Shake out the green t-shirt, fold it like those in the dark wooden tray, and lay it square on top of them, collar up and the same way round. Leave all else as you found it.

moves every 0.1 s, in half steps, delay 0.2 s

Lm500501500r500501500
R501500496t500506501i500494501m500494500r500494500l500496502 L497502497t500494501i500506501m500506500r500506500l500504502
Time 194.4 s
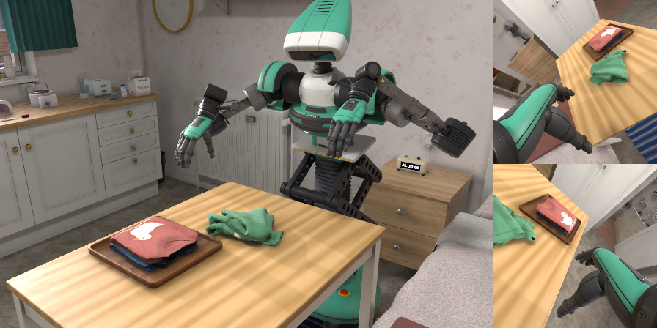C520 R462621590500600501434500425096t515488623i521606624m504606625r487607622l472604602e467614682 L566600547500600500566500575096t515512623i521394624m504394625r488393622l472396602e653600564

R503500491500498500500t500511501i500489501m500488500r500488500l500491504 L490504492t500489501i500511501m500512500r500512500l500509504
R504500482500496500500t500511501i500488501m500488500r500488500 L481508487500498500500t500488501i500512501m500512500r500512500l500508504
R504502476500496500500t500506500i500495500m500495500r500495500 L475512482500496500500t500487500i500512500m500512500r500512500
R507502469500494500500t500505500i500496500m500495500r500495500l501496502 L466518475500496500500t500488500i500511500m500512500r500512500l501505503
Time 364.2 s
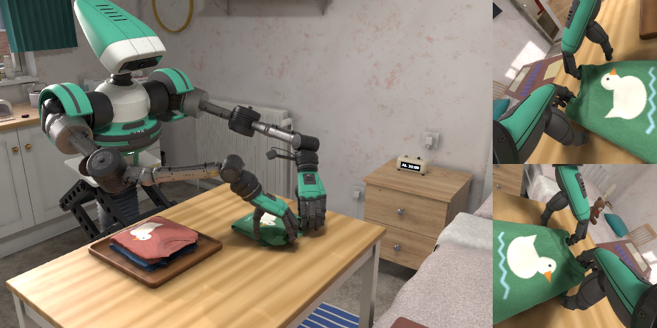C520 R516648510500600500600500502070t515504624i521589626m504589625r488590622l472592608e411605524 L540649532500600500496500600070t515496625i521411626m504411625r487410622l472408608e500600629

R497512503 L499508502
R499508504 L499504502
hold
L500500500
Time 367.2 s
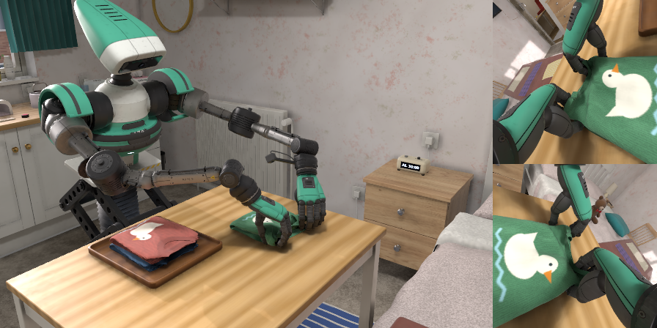C520 R516651510500600500600500502017t515528625i521561626m504559626r488561622l472561609e410607524 L540652532499600500496500600015t515470625i521441626m504441625r487443622l472436609e499601629

Rt500506500i500491499m500494500r500495500l500495500 Lt500494500i500506500m500506500r500505500l500506500
Rt500507499i500491498m500494499r500495500l500495500 Lt500494500i500507499m500506500r500505500l500506500
Rt500508499i500491498m500494499r500494500l500494500 Lt500493499i500507498m500506499r500504500l500506500
Rt500511497m500497498r500493500 Lt500491499m500506499l500506500
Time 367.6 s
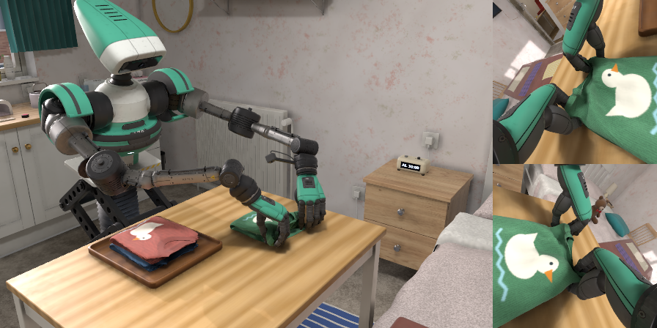C520 R516651510500600500600500502006t515532625i521555627m504552626r488555622l472555609e410607524 L540652532499600500496500600003t515465625i521447626m504447626r487449622l472444610e499601629

Rt502528489i498484493m501493496 Lt500487496i499507497m501503498
Rt505542479i497475488m502488493 Lt502471488i498516493m501507496
Rt506545475i498472486m502487493 Lt505457477i497525488m501511494
Lt506455474i497528486m501512493
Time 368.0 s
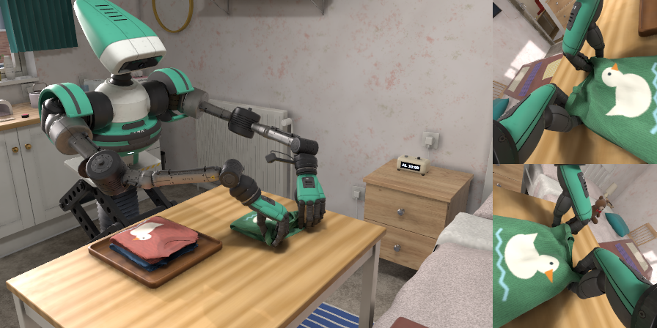C520 R516651511500600500600500502002t515535625i519553626m504550626r488548622l472549609e410607524 L540651532500600500496500600000t515463626i521448626m504451625r487453622l472450610e499601629

hold
Ri497470485m503489494
L501500498
R501502498 Lm501512493
hold
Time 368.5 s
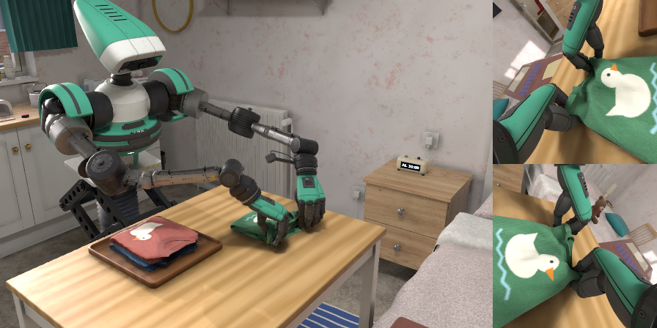C520 R516651511500600500600500502000t516538624i521555627m502547625r488547622l472549609e410607524 L540651532499600500496500600000t515461625i522448626m504451625r487453622l472451610e499601629

R502500501
Lm502512493
L501500498
hold
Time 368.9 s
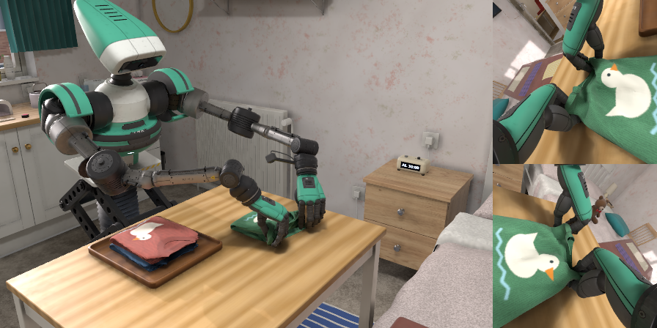C520 R516651510500600500600500502000t516538624i522554627m504548625r488547622l472549609e410606524 L540651532499600500496500600000t514460625i522448626m503452625r487453622l472451610e499601629

hold
R502502501
hold
L501500498
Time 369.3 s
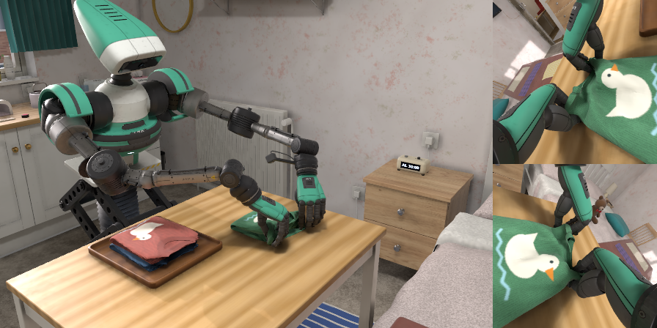C520 R516651510500600500600500502000t516538624i522554627m504548625r488547622l472549609e410606525 L540651532499600500496500600000t514460625i522448626m504451625r487453622l472451610e499601628

hold
hold
R502500501
hold
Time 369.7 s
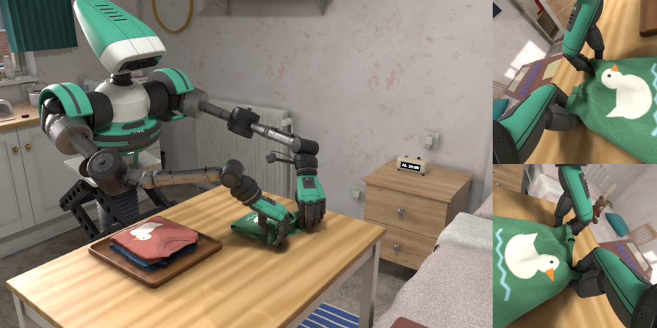C520 R516651510500600500600500502000t516538624i522554627m504548625r488547622l472549609e411606525 L540651532500600500496500600000t514460625i522448626m504451625r487453622l472451610e499601628

L501500498
R503502499
hold
hold
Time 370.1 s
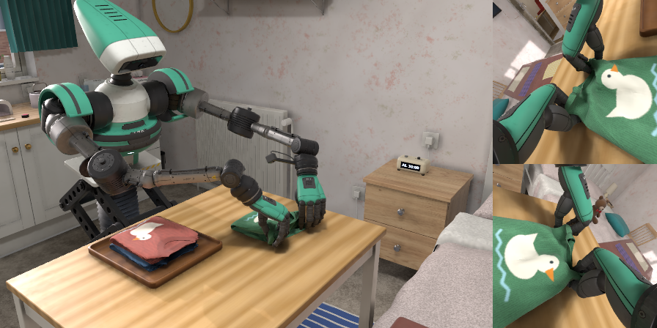C520 R517651511500600500600500502000t516538624i522554627m504548625r488547622l472549609e411606525 L540651532500600500496500600000t514460625i522448626m504451625r487453622l472451610e499601628

hold
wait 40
R500496500 L500496500
R499490502 L500488500
R499480502 L499480502e508486507
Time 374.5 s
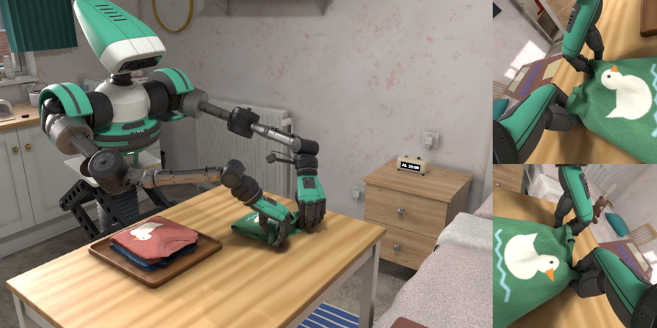C520 R517651510500600500600500502000t516538624i522554627m504548625r488547622l472549609e411606525 L540651531500600500496500600000t514460625i522448626m504451625r487453622l472451610e499601628

R497472503 L499474504
R496466505e492486487 L498466506
R494462504 L495462507
R492460504 L493460508
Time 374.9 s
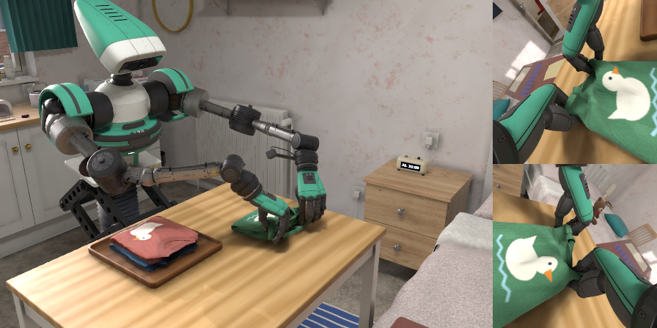C520 R517647511500600500600500502000t516538624i522554627m504548625r488547622l472549609e411605524 L540647532500600500496500600000t514460625i522448626m504451625r487453622l472451610e500599629

R491460507 L492460510
R488462509 L490460511
R488462509 L489460513
R488466510 L490466511
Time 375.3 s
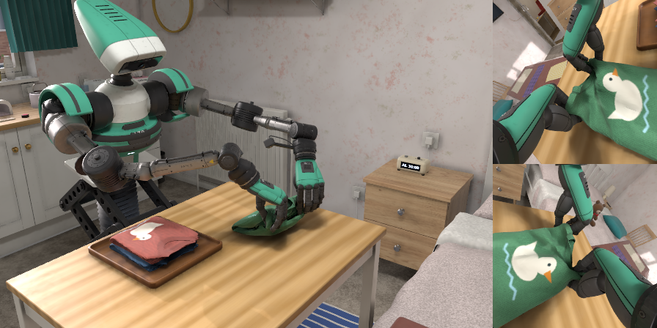C520 R515639512500600500600500502000t516538624i522554627m504548625r488547622l472549609e409603521 L539639533500600500496500600000t514460625i522448626m504451625r487453622l472451610e502597632

R490472509 L492472510
R492480505 L493480508
R494486504 L494484506
R497492503
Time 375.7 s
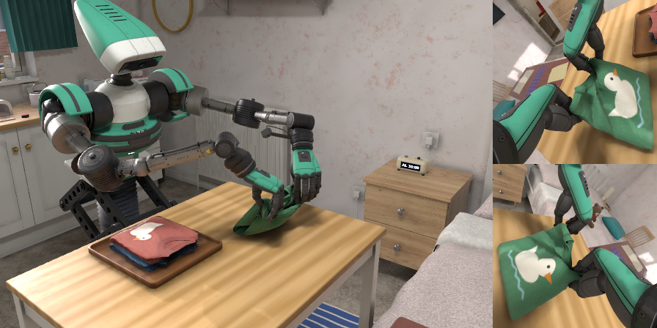C520 R513633514500600500600500502000t516538624i522554627m504548625r488547622l472549609e407601519 L536633535499600500496500600000t514460625i522448626m504451625r487453622l472451610e503595635

L497496501
hold
hold
hold
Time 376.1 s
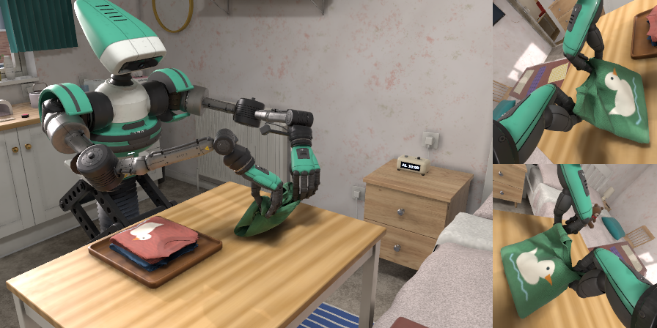C520 R512631514500600500600500502000t516538624i522554627m504548625r488547622l472549609e407601519 L536632536499600500496500600000t514460625i522448626m504451625r487453622l472451610e504594637

L500500500501500498500
hold
hold
hold
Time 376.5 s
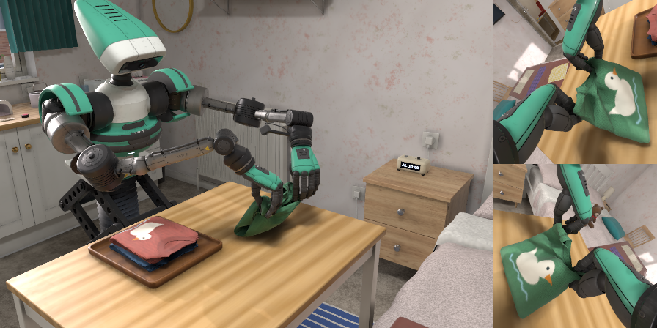C520 R512632514500600500600500502000t516538624i522554627m504548625r488547622l472549609e407601519 L536632536500600500496500600000t514460625i522448626m504451625r487453622l472451610e504595637

hold
R503506499 L503506497
R506516494 L508516495
R510530489 L514530490
R514538486 L517538489
R513542488 L517542489
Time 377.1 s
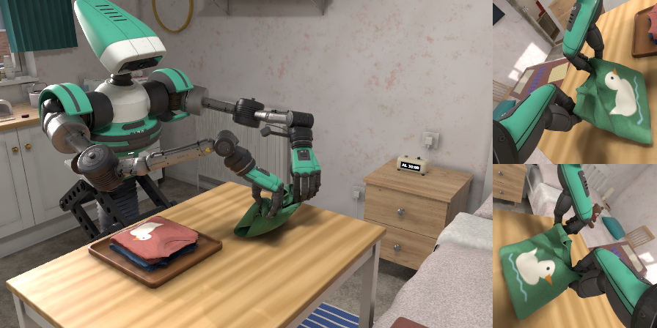C520 R513633514500600500600500502000t516538624i522554627m504548625r488547622l472549609e407601520 L537633535500600500496500600000t514460625i522448626m504451625r487453622l472451610e504595636

R510542489 L516544491
R508544490 L512544491
R507544492 L511544493
R504538495 L508536495
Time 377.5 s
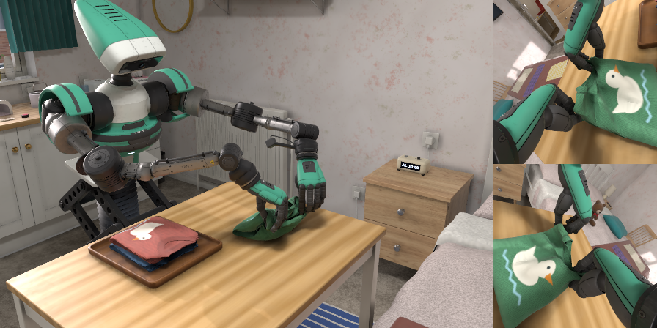C520 R516641511500600500600500502000t516538624i522554627m504548625r488547622l472549609e410603522 L540642533500600500496500600000t514460625i522448626m504451625r487453622l472451610e501597631

R501526496 L504528499
R501514498 L502514501
hold
L500498500
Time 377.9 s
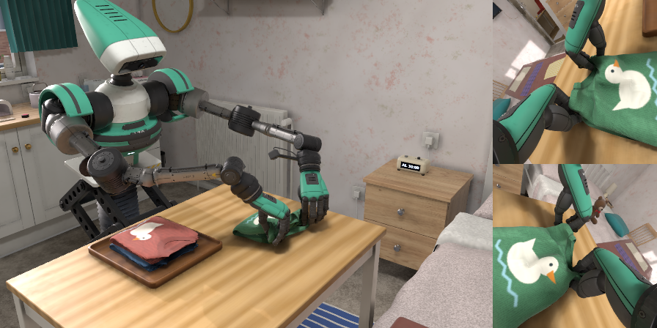C520 R517649509500600500600500502000t516538624i522554627m504548625r488547622l472549609e411605524 L542649532500600500496500600000t514460625i522448626m504451625r487453622l472451610e499600628

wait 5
Lt506463479i497523489m501508495r500497501l499497501
L500498500499500502500t502489494i499498499m500490500r499484502l497485503
Lt501521500i500474501m499473501r499468501l498469502
Lt500534501i499470500m499465501r500466499l501471500
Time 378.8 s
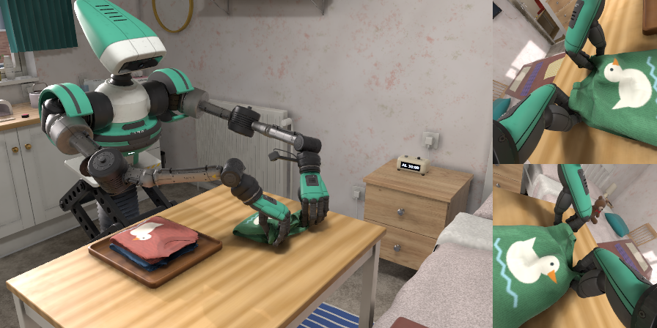C520 R517650509500600500600500502000t516538624i522554627m504548625r488547622l472549609e411605525 L542650532500600500496500600000t514460625i522448626m505451625r487452622l472450610e499600628

Lt501540500i499473498m499472499r501477498l503477497
L500500500t500521500i499485498m500485499r502489498
Lt500506499i500494499m500495499r501496499l501492498
Ll500493498
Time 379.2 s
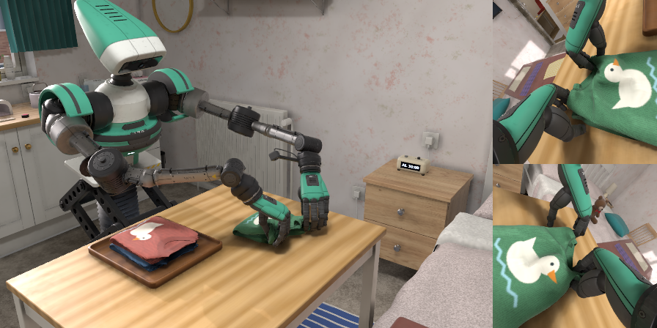C520 R517650509500600500600500502000t516538624i522554627m504548625r488547622l472549609e411605525 L542650532499600500496500600054t515487625i521419627m504418626r487417622l471419612e499600627

Lr500499500l500495499
Ll500498499
L501498498
hold
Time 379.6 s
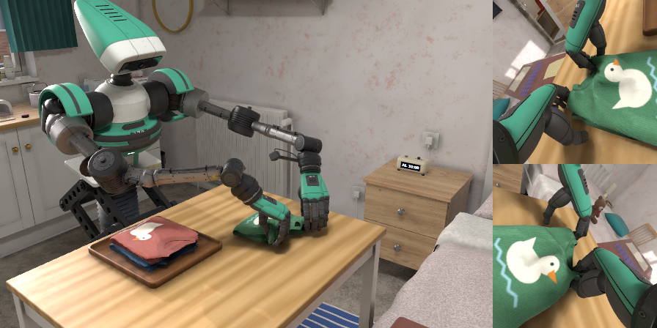C520 R517650509500600500600500502000t516538624i522554627m504548625r488547622l472549609e411605525 L542650532499600500496500600065t515493624i521413626m504413625r488413621l472411609e499600627

hold
hold
L500500500
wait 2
L501498498
hold
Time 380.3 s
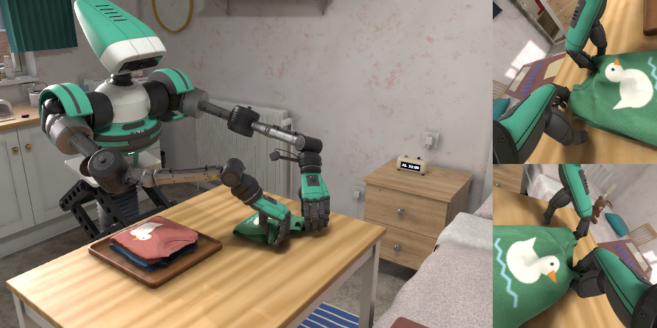C520 R517650509500600500600500502000t516538624i522554627m504548625r488547622l472549609e411605525 L543650532500600500496500600065t515493624i521413626m504413625r488413622l472411609e499600627

hold
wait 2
L502500501
hold
hold
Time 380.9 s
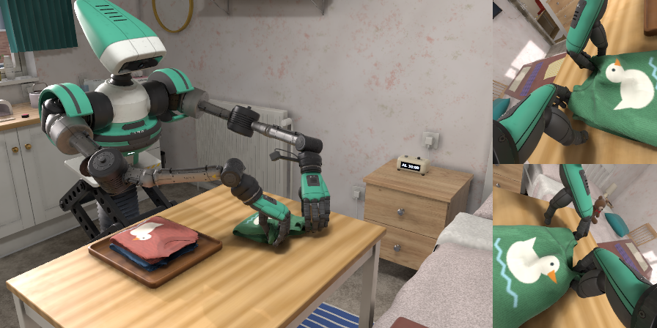C520 R517650509500600500600500502000t516538624i522554627m504548625r488547622l472549609e411605525 L543650532500600500496500600065t515493624i521413626m504413625r488413622l472411609e499599626

hold
L501496496t500498500r500502500l500502500
L502492494t500490500i500504500m500502500
L505486493t500498500i500501500
L505482493t500493500i500503500m500503500
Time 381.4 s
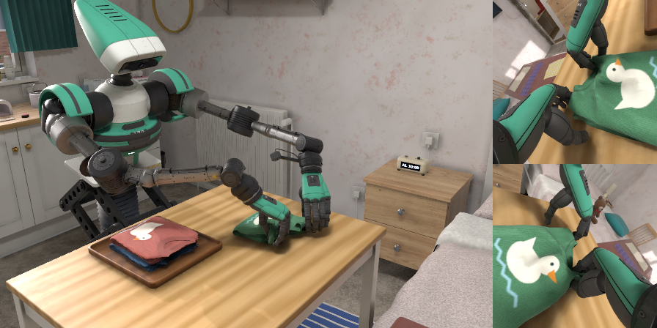C520 R517650509500600500600500502000t516538624i522554627m504548625r488547622l472549609e411605525 L543650532500600500496500600065t515493624i521413626m504413625r488413622l472411609e498599625

L505476493t500503500i500500499m500501500
L503470497
L500462500
L494458504e513482517
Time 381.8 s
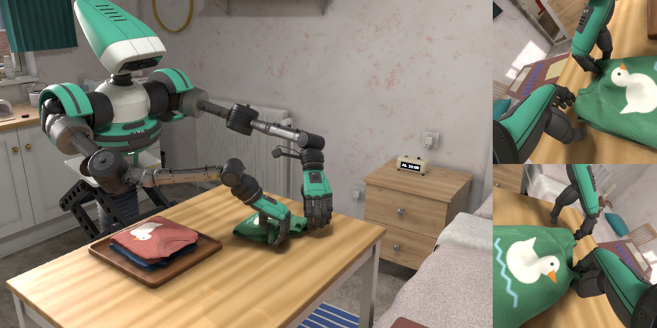C520 R517650509500600500600500502000t516538624i522554627m504548625r488547622l472549609e411605525 L544646530500600500496500600056t515487624i521416625m504416625r488415622l472413609e498597623

L489464513t500501500i500500501
L484480520
L482498519500500500500
L484514515
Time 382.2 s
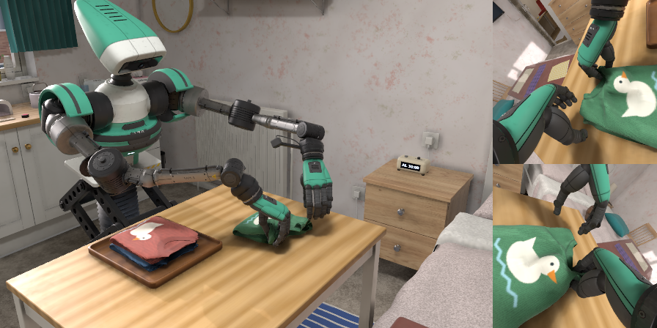C520 R517650509500600500600500502000t516538624i522554627m504548625r488547622l472549609e411605525 L543639531500600500496500600060t515490624i521415625m504416625r488415622l472413609e500594626

L490530511
L496538505
L497540501
L498534499
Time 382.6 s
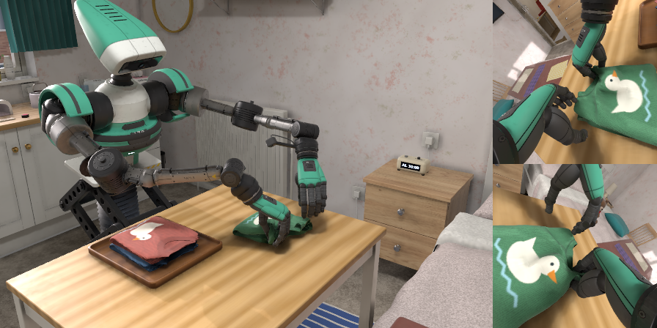C520 R517650509500600500600500502000t516538624i522554627m504548625r488547622l472549609e411605525 L540641534500600500496500600060t515490624i521415626m504416625r488415622l472413609e502597632

L498528499
L500520500
L500514500
L500512500
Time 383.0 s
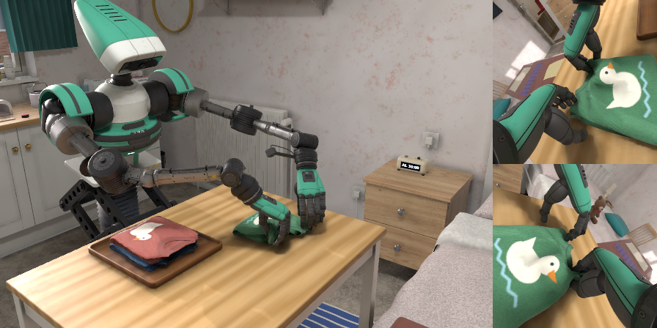C520 R517650509500600500600500502000t516538624i522554627m504548625r488547622l472549609e411605525 L540648534500600500496500600060t515490624i521415626m504416625r488415622l472413609e501600632

hold
hold
hold
L500500500t500495500i500504500m500505500r500505500l500506500
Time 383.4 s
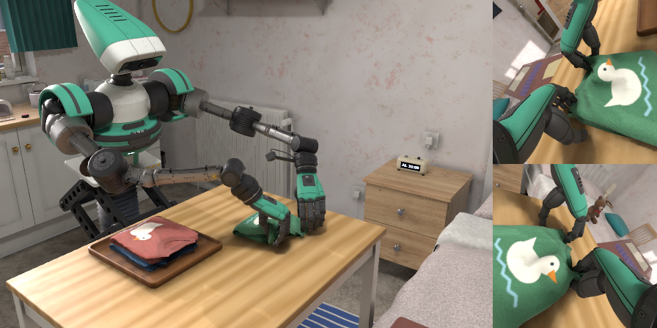C520 R517650509500600500600500502000t516538624i522554627m504548625r488547622l472549609e411605525 L540651534500600500496500600060t515490624i521415626m504416625r488415622l472413609e501601632

L500502500
Li500504500m500505500r500505500l500506500
L499502497t500496500i500504500m500505500r500505500l500506500
Lt500496500i500505500m500505500r500505500l500506500
L501502498t500496500i500505500m500505500r500505500l500506500
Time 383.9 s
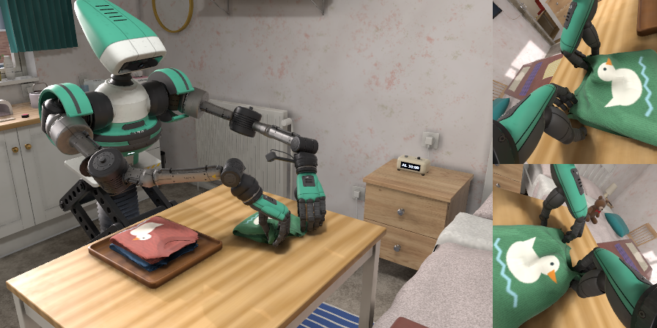C520 R517650509500600500600500502000t516538624i522554627m504548625r488547622l472549609e411605525 L540651534500600500496500600052t515486624i521419626m504420625r488420622l472419609e501601632

L501502498t500496500i500505500m500505500r500505500l500506500
Lt500496500i500506500m500505500r500505500l500506500
L501500498t500496500i500506500m500505500r500505500l500506500
Lt500496500i500506500m500505500r500505500l500505500
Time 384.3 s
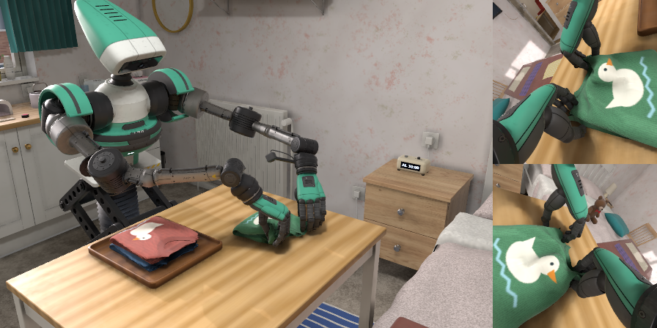C520 R517650509500600500600500502000t516538624i522554627m504548625r488547622l472549609e411605525 L540651533500600499496501600042t515482624i521423626m504426625r488426622l472426609e500601631

L501502498t500496500i500507500m500505500r500505500l500505500
Lt500495500i500507500m500505500r500505500l500505500
Lt500495500i500507499m500505500r500505500l500505500
L500502500t499495500i500508499m500505500r500505500l500505500
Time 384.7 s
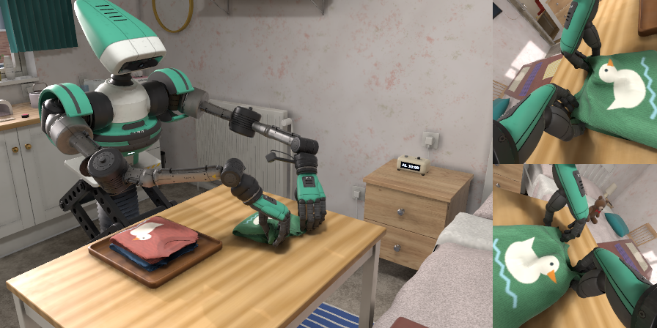C520 R517650509500600500600500502000t516538624i522554627m504548625r488547622l472549609e411605525 L540651533500600499496501600032t515477625i521429626m504432625r488432622l472433609e500601630

L501502498t499495500i500507499m500505500r500505500l500505500
Lt500495500m500505500r500505500l500505500
L501500498t500495500i500506500m500505500r500505500l500505500
Lt500494500m500505500r500505500l501505500
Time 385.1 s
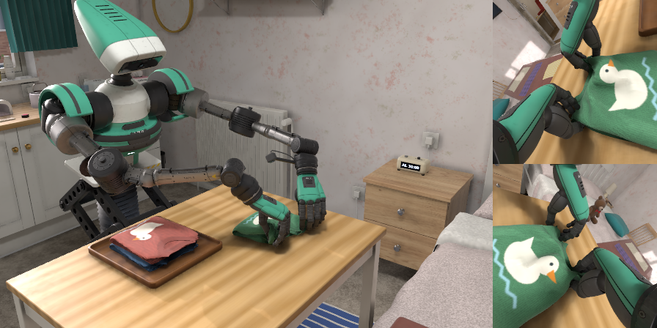C520 R517650509500600500600500502000t516538624i522554627m504548625r488547622l472549609e411605525 L540651532500600499496501600020t515472625i521436626m504438625r488438622l472440609e500601630

L499502497t500494500i500506500m500505500r500505500l501505500
Lt500493499i499507499m500506499r500505500l500505500
Lt500493499i499508499m500506499r500505500l500505500
Lt500492499i499508499m500506499r500505500l500504500
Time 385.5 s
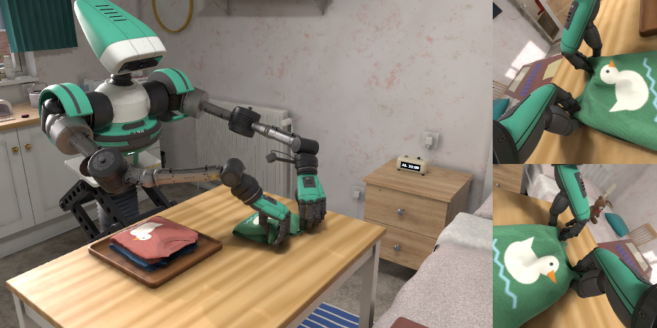C520 R517650510500600500600500502000t516538624i522554627m504548625r488547622l472549609e411605525 L540651532500600499496500600010t515467625i522440626m504443626r488444622l473446609e500601629

Lt500497499i500503499m500506499r500505500
Lm500507499r500504500
Lt500495499i500504499m500505499
Lt502478493i499513496m501505497
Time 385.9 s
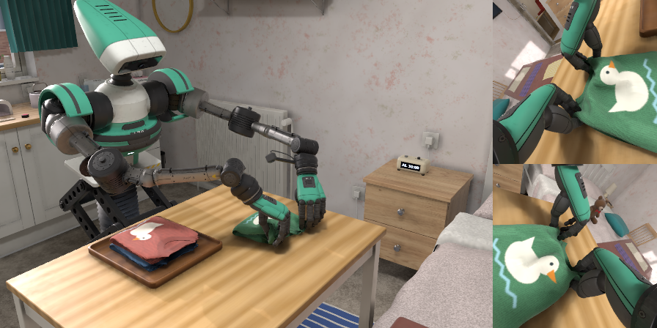C520 R517650509500600500600500502000t516538624i522554627m504548625r488547622l472549609e411605525 L540651532500600499496501600006t515466626i521443627m504446626r488450622l472451609e500601629

Lt504463484i498522491m501509494
Lt506453474i498527487m502513492
hold
Li496526487
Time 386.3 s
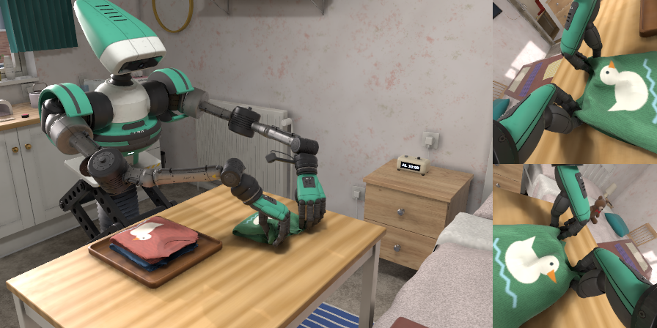C520 R517650510500600500600500502000t516538624i522554627m504548625r488547622l472549609e411605525 L540651532500600499496501600003t515464625i522445626m504446627r488453622l472451609e500601629

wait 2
L500502500
R500496500 L500498500
R497490501 L499492502
R497482501 L499484502
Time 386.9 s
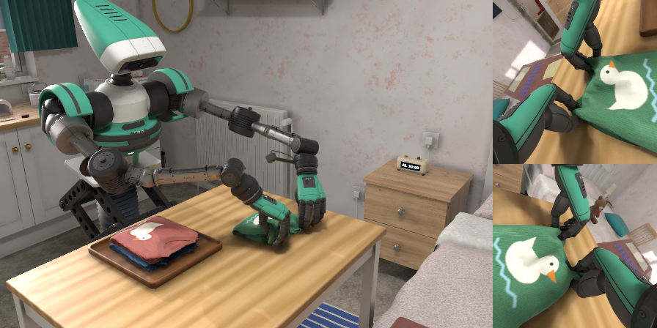C520 R517650510500600500600500502000t516538624i522554627m504548625r488547622l472549609e411605525 L540651532500600500496500600002t517462625i522444626m509445627r488453622l472451609e500601629

R495474502 L499474504
R494466504 L496464505
R492458505 L495456507
R489450507 L493448508
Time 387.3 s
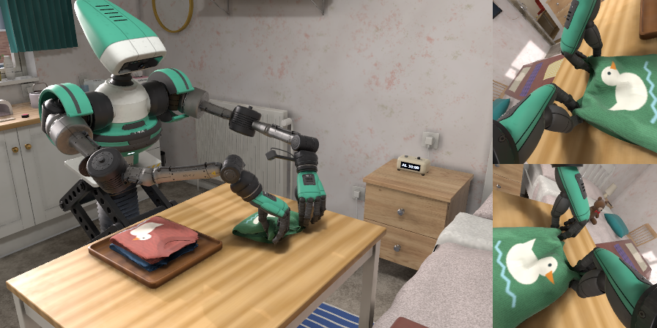C520 R516647510500600500600500502000t516538624i522554627m504548625r488547622l472549609e410605524 L540648532500600500496500600002t517462625i522444626m509445627r488453622l472451609e500600630

R486442510e486482480 L490442509
R483440511e486480480 L487438512e514474520
R482438515e487480483 L484436514i496527487e513472522
R481438517 L481438517
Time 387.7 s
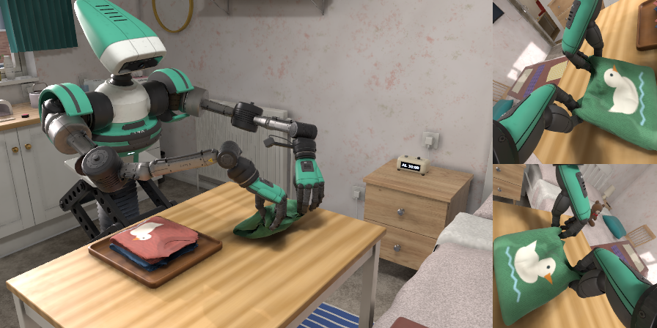C520 R514637511500600500600500502000t516538624i522554627m504548625r488547622l472549609e408602521 L538638534500600499496501600002t517462625i522444627m509445627r488453622l472451609e502597633

R481440518 L479440518
R479442516 L478440520
R475442516 L476440519m496516491
R473444516 L472444518
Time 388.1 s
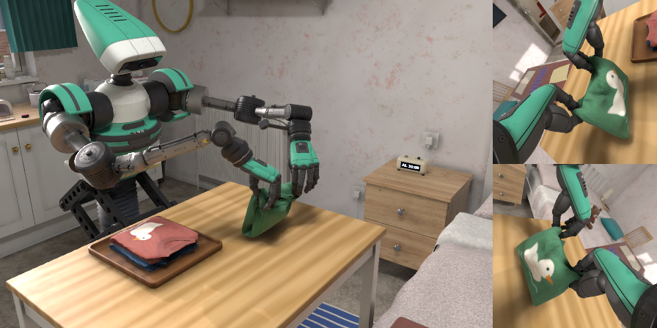C520 R511625514500600500600500502000t516538624i522554627m504548625r488547622l472549609e406599517 L535626537500600499496501600002t517462625i523445627m509445627r488453622l472451609e505592638

R468446512 L469444514t505456474m498517491
R466450511 L466448511i496528486
R465454509 L467454509t505456474i496529486
R468462505 L468462505501500498500t505456474
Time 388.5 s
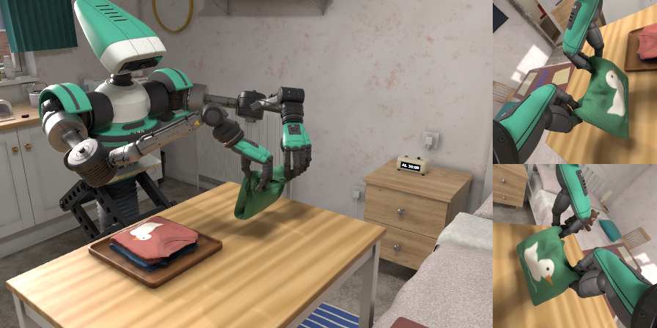C520 R505614517500600500600500502000t516538624i522554627m504548625r488547622l472549609e403596515 L529614540500600499496501600001t516462625i523444627m501447626r488453622l472451609e506589642

R473470503 L473468505
R478476503 L477476504e502482505
R484482503 L483482505e501486503
R489488502 L490488503
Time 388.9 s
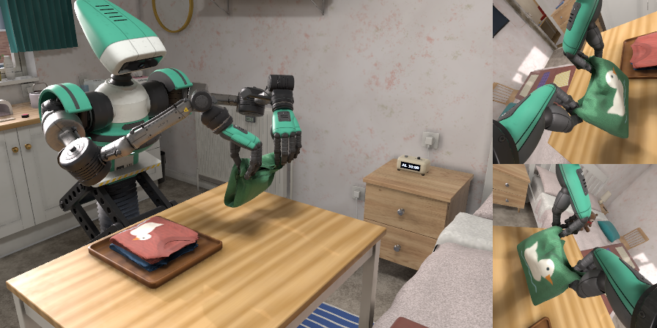C520 R499606519500600500600500502000t516538624i522554627m504548625r488547622l472549609e400594512 L523606541500600499496501600001t516462625i522444627m505446627r488453622l472451609e507586643

R495494502
L497500501
hold
hold
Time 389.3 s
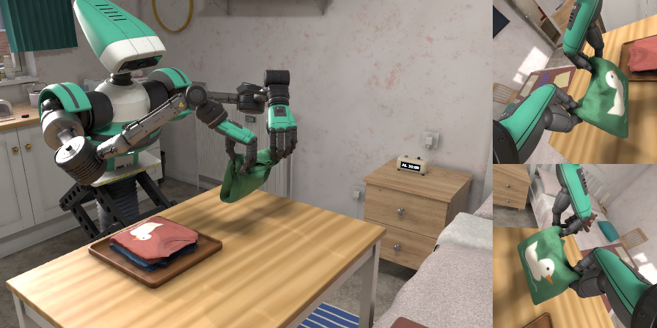C520 R496603519500600500600500502000t516538624i522555627m504548625r488547622l472549609e398593511 L520603542500600499496501600001t516462625i522444627m505446627r488453622l472451609e507584644

hold
hold
hold
hold
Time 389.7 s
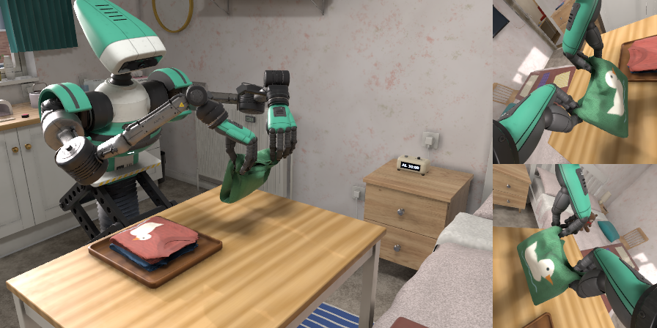C520 R497603519500600500600500502000t516538624i522554627m504548625r488547622l472549609e398593511 L520603542500600499496501600001t516462625i522444627m505446627r488453622l472451609e507584644

hold
hold
hold
hold
